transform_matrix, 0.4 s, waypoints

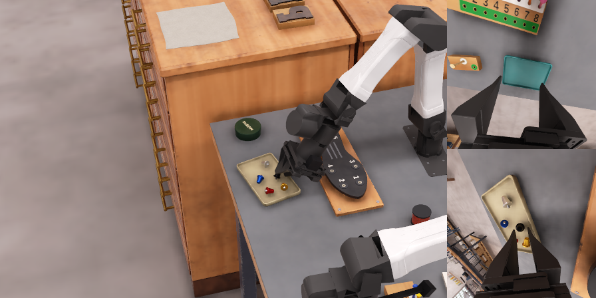R 443 -273 808, 53 3 -85, -85 -4 -53, 24. L 396 294 889, 1 -4 -100, -4 100 -4, 75. Camera 725 1032 2048, -8 -75 -66, -99 16 -6
right matrix: 0.051 -0.849 0.525 0.443 -0.999 -0.041 0.030 -0.273 -0.004 -0.526 -0.850 0.808; gripper: 0.024
left matrix: -0.999 -0.040 0.006 0.396 -0.041 0.998 -0.040 0.294 -0.004 -0.040 -0.999 0.889; gripper: 0.075

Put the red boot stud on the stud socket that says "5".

right matrix: -0.273 -0.846 0.458 0.459 -0.946 0.322 0.031 -0.261 -0.174 -0.425 -0.888 0.831; gripper: 0.028
